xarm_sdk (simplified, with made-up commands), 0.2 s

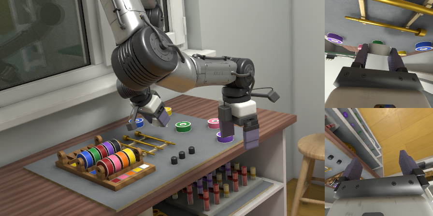R 329 -118 147, 0 0 -100, 64 -77 1, 94. L 36 184 91, 29 49 -82, -86 51 0, 52. Camera 453 -1286 628, -25 92 -31, 97 23 -10
right.set_servo_cartesian([329.2, -118.2, 146.9, 179.7, 0.0, 39.6])
right.set_gripper_position(850)
left.set_servo_cartesian([36.1, 183.6, 90.6, 179.7, 34.6, -121.1])
left.set_gripper_position(472)

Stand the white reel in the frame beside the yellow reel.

right.set_servo_cartesian([329.2, -117.8, 147.0, 179.7, 0.0, 39.6])
left.set_servo_cartesian([33.0, 157.7, 94.5, 179.8, 25.1, -121.0])
left.set_gripper_position(428)
